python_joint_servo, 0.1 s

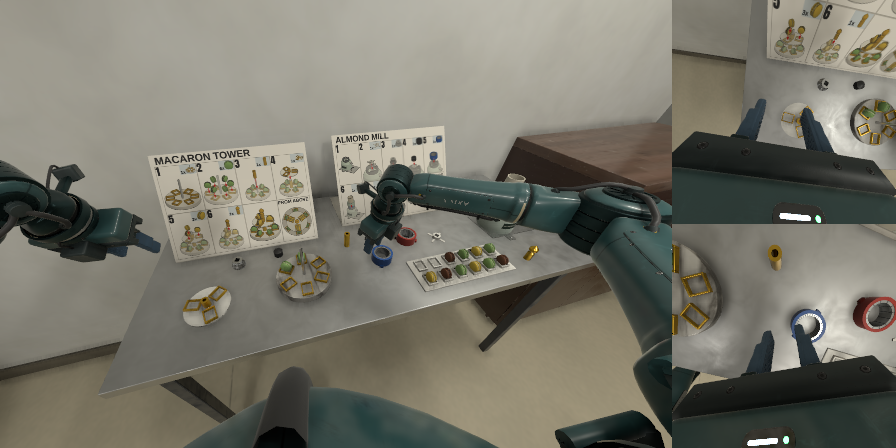R joints 82 43 -89 98 -104 77 20, 518 -181 82, 20 6 -98, 58 -81 7, 30. L joints 43 57 -24 119 -121 100 38, 478 315 193, 47 0 -88, 0 -100 0, 49. Torso joints 345. Base. Camera 114 -14 504, 76 -13 -63, -17 -99 0
right.servo_j([1.436, 0.752, -1.561, 1.704, -1.810, 1.340, 0.343])
right.gripper.move(0.030)
left.servo_j([0.747, 0.987, -0.415, 2.079, -2.111, 1.750, 0.657])
left.gripper.move(0.049)
torso.move(0.345)
base.move(0.000, 0.000, 0.000)

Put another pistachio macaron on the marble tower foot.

right.servo_j([1.407, 0.926, -1.546, 1.814, -1.841, 1.294, 0.402])
left.servo_j([0.748, 0.987, -0.416, 2.080, -2.112, 1.752, 0.658])
